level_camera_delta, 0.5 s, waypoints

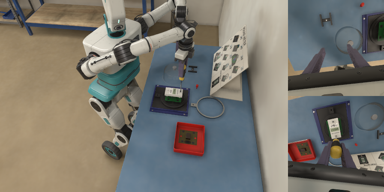R 168 823 893, 0 100 0, 52 0 86, 29. L 176 876 1161, 0 100 0, -20 0 -98, 73. Base. Camera 1057, -4 75 67, 100 5 0

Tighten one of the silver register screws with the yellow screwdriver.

R501502501500613500471 L500500500 B500500500
